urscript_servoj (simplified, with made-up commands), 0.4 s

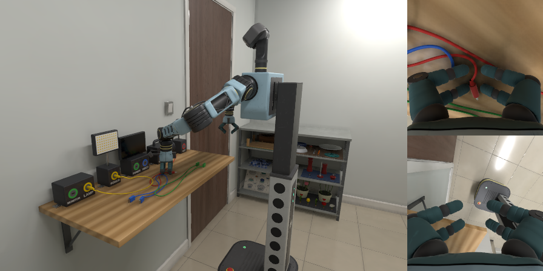R joints 86 73 -111 133 -108 73 42, 333 -245 100, 0 0 -100, -94 -35 0, 33, tips 19 -25 109, 19 24 109, -19 25 109, -19 -25 109. L joints 28 66 -55 99 -116 71 -27, 405 358 -7, 0 0 -100, 55 -84 0, 16, tips 19 16 109, 19 -16 109, -19 -17 109, -19 16 109. Torso joints 847. Base. Camera -341 1280 472, 49 -85 -22, -87 -50 0
right: servoj([1.5045, 1.2684, -1.9337, 2.3168, -1.8827, 1.2732, 0.7416])
right: rq_move(179)
right: set_thumb([0.019, -0.025, 0.109])
right: set_index([0.019, 0.024, 0.109])
right: set_middle([-0.019, 0.025, 0.109])
right: set_ring([-0.019, -0.025, 0.109])
left: servoj([0.4834, 1.1514, -0.9517, 1.7259, -2.0264, 1.2374, -0.4708])
left: rq_move(218)
left: set_thumb([0.019, 0.016, 0.109])
left: set_index([0.019, -0.016, 0.109])
left: set_middle([-0.019, -0.017, 0.109])
left: set_ring([-0.019, 0.016, 0.109])
set_torso([0.847])
set_base([0.000, 0.000, 0.0000])

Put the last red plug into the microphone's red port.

right: servoj([1.5051, 1.2671, -1.9331, 2.3167, -1.8817, 1.2744, 0.7426])
right: rq_move(180)
right: set_thumb([0.019, -0.025, 0.110])
right: set_index([0.019, 0.025, 0.109])
right: set_ring([-0.019, -0.026, 0.109])
left: servoj([0.4792, 1.1529, -0.9532, 1.7193, -2.0251, 1.2315, -0.4760])
left: rq_move(251)
left: set_thumb([0.019, 0.008, 0.109])
left: set_index([0.019, -0.009, 0.109])
left: set_middle([-0.019, -0.009, 0.109])
left: set_ring([-0.019, 0.009, 0.109])
